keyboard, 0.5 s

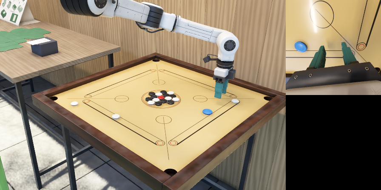R 338 579 1147, -1 100 -1, 57 1 82, 46. Base. Camera 626, 0 46 89, 100 0 0

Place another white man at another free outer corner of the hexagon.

> d70 f12 s5 e9
